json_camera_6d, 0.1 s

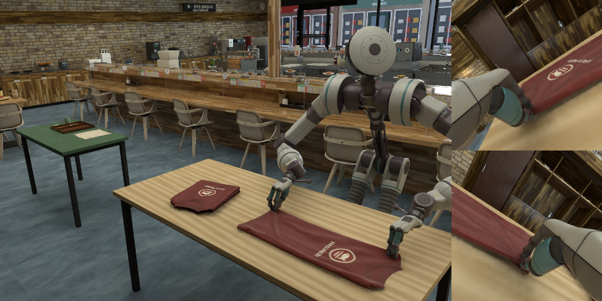R 253 294 1947, -30 95 -4, -65 -24 -72, 0, tips 23 50 153, 31 67 155, 4 58 153. L 673 411 1533, -31 95 -3, 66 23 72, 0, tips 22 -45 154, 31 -63 155, 6 -65 154. Base. Camera 909, -4 -95 -30
{"right": {"position": [0.253, 0.294, 1.947], "rotation": [0.695, 0.191, -0.693, -0.652, -0.239, -0.719], "gripper": 0.000, "thumb": [0.023, 0.050, 0.153], "index": [0.031, 0.067, 0.155], "middle": [0.004, 0.058, 0.153]}, "left": {"position": [0.673, 0.411, 1.533], "rotation": [-0.687, -0.201, 0.698, 0.659, 0.232, 0.716], "gripper": 0.000, "thumb": [0.022, -0.045, 0.154], "index": [0.031, -0.063, 0.155], "middle": [0.006, -0.065, 0.154]}, "base": [0.000, 0.000, 0.000]}

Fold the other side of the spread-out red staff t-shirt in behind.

{"right": {"position": [0.253, 0.293, 1.947], "rotation": [0.695, 0.192, -0.693, -0.652, -0.239, -0.720], "gripper": 0.000, "thumb": [0.025, 0.072, 0.143], "index": [0.029, 0.052, 0.148], "middle": [0.006, 0.058, 0.151]}, "left": {"position": [0.673, 0.410, 1.532], "rotation": [-0.687, -0.200, 0.698, 0.659, 0.232, 0.715], "gripper": 0.000, "thumb": [0.024, -0.073, 0.143], "index": [0.030, -0.051, 0.150], "middle": [0.006, -0.063, 0.151]}, "base": [0.000, 0.000, 0.000]}
